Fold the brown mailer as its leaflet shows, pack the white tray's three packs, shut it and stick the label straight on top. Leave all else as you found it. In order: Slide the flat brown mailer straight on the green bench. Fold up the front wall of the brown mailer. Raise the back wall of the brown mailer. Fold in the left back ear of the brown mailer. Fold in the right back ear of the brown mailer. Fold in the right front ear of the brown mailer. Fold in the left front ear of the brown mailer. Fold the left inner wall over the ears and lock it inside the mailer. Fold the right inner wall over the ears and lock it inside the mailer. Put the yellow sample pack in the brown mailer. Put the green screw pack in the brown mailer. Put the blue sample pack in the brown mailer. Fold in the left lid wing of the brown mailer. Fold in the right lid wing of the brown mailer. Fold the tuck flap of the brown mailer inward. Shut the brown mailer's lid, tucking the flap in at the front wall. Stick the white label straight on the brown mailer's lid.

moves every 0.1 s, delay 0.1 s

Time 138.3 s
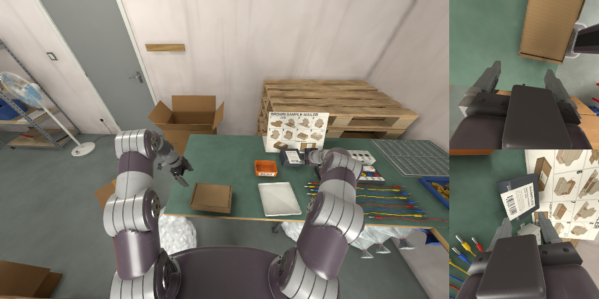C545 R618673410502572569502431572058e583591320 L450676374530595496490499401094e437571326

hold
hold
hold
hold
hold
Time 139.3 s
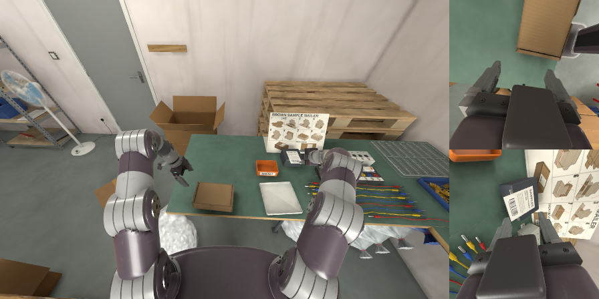C545 R620671412502572569502431572058e587592323 L452676375531595497490500401094e441571329

R498534511
R498528514
R498520514
R499513511
R500506506
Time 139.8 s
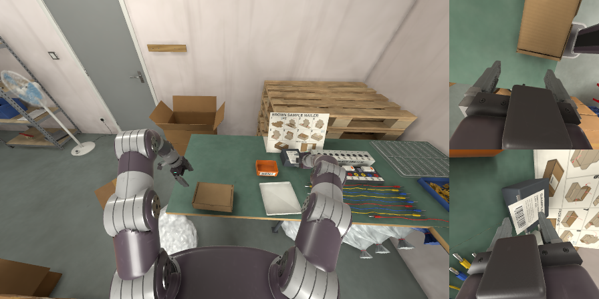C545 R619686418502572569502431572058e587607327 L451676375531595497490500401094e441571328

hold
hold
hold
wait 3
R498498499
hold
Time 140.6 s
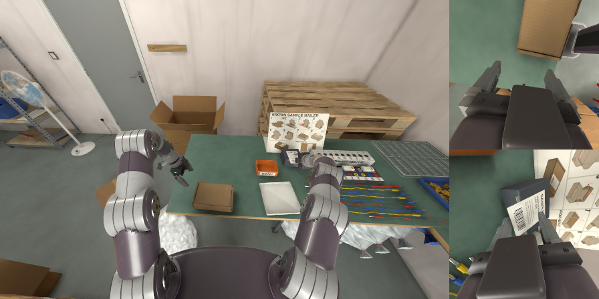C545 R619688420502572569502431572058e588610328 L451676375531595497490500401094e441571329

R499498499
hold
hold
R499499498500500500460
R499499498500500500460
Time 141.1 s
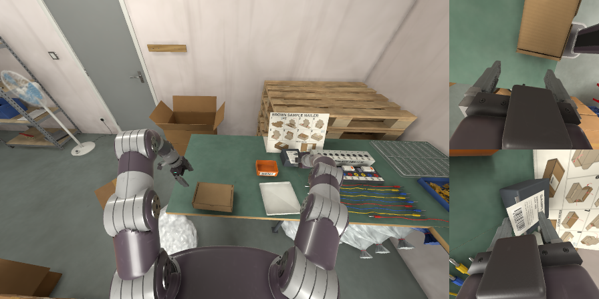C545 R619687420502572569502431572058e587610329 L451676375531595497490500401094e441571329

R499499498500500500460
R499498499500500500475
hold
hold
hold
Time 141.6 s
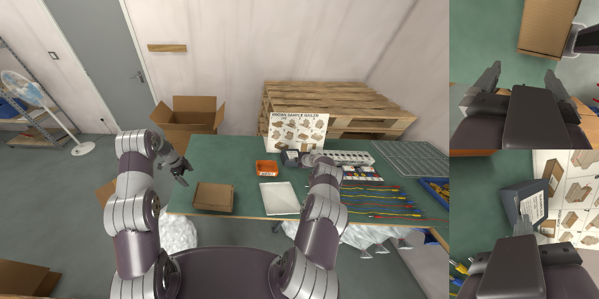C545 R619687420502572569502431572000e588610329 L451676375531595497490500401094e441571328

hold
hold
hold
Re502496503 Le501502501
hold
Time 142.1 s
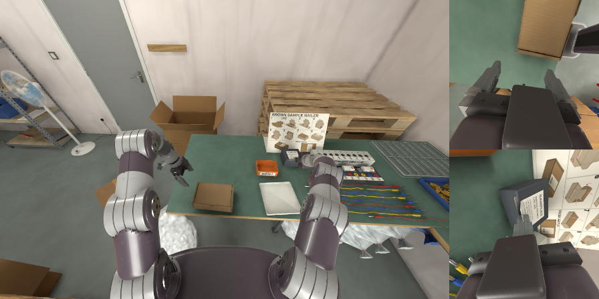C545 R619687420502572570502430572000e588610329 L451676375531595497490500401094e441571328

R499498496
R498494491e502486500 Le500502500
R498487485
R499479484
R499474485
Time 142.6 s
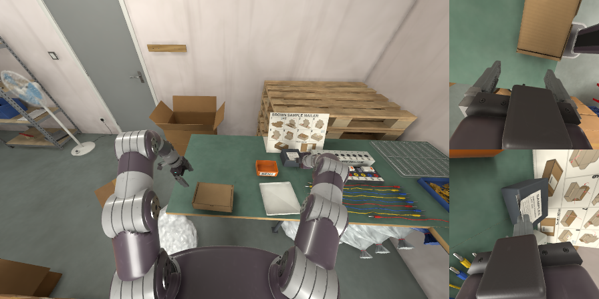C545 R619685417502572569502431572000e588604329 L451676375531595497490500401094e441571328

R499471486
R499467487
R498463486
R494462483500502500500
R483469474501509500500
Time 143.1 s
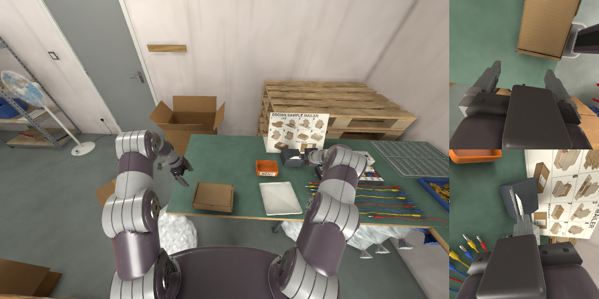C545 R619670411502572569502431572000e588587324 L451676375531595497490500401094e441571328

R470478466501515500500
R461486462500516500500
R459491466500514500500
R461497476502511499500
R464501485504508499500e466513473 Le500501502
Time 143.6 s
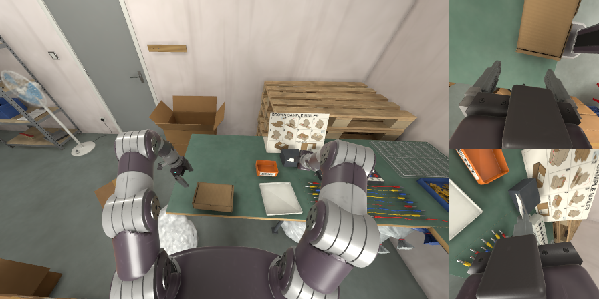C545 R603659395520570568519429568000e573569312 L452676375531595497490500401094e441571329

R464503488505505499500e472511479 Le500500502
R458504487507499498500e477503485
R451504485510493497500
R446504484511490497500
R444504484512489498500
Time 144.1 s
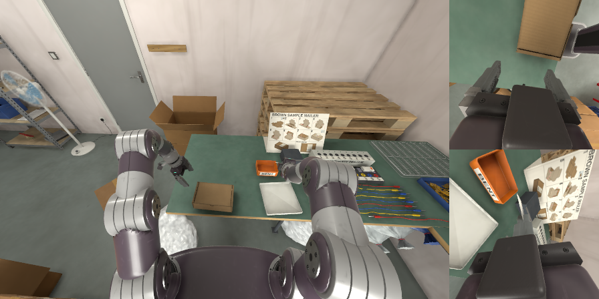C545 R580661388522560577516420558000e558573301 L452676375531595497490500401094e441571329

R444504485512488499500e484505499 Le501501500
R444503485512487499500e485506502
R444504485512486499500e485510507
R444504485513485500500e484514508
R444504485512485501500e483515513 Le500502500
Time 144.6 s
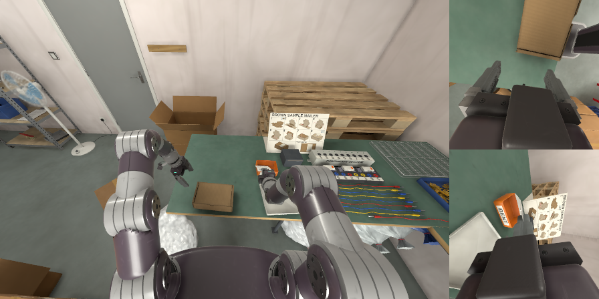C545 R551664380506542591502409542000e548576300 L452677375531595497490500401094e441571329

R444504484512485502500e480517514
R445503485513491502500e470520515
R447505484512497502500
R452505485510503501500
R458505485507507501500
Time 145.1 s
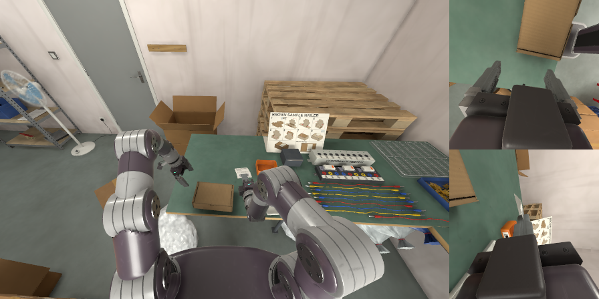C545 R523666373493522597498402522000e534585306 L452676375531595497490500401094e441571329

R463505485504509501500
R465506486502509500500
R465507486500509500500
R467506486500509500500
R479504490500506500500
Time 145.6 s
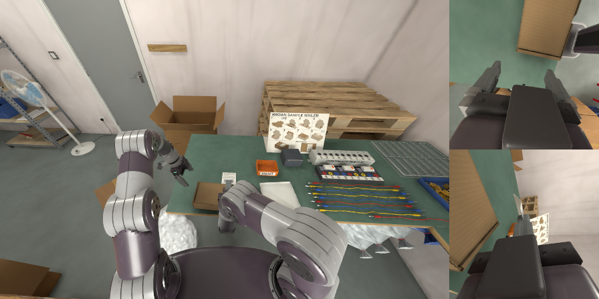C545 R503670366508517598501401517000e511593299 L452676375531595497490500401094e441571329

hold
hold
R502499499
R501499499
hold
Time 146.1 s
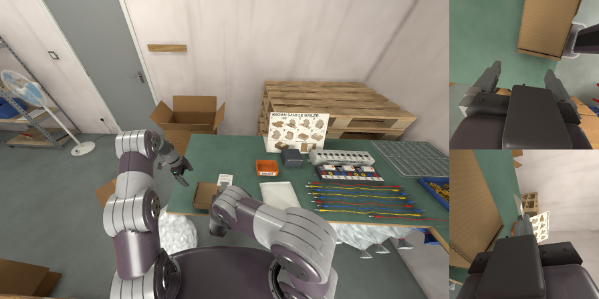C545 R499671364512517598502401517000e505595296 L452676375531595497490500401094e441571329

hold
hold
R502500499
hold
R502499499
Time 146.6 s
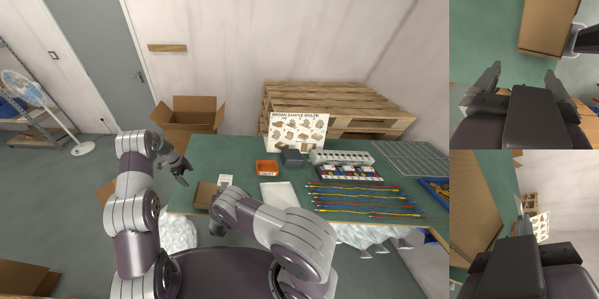C545 R500671364512517598502401517000e505595296 L452676375531595497490500401094e441571329

hold
hold
B498503500
B491512500
B481523500
B475530500
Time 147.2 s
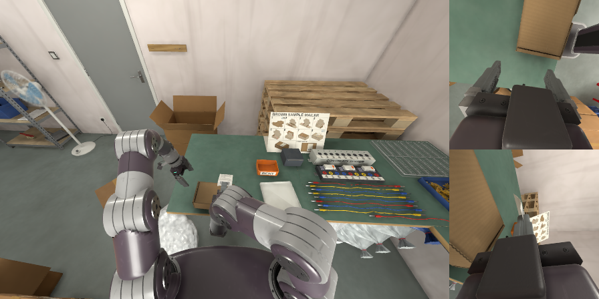C545 R499671364512517598502402517000e504595295 L451676375531595497490500401094e440571327

B476529500
B483520500
hold
hold
hold
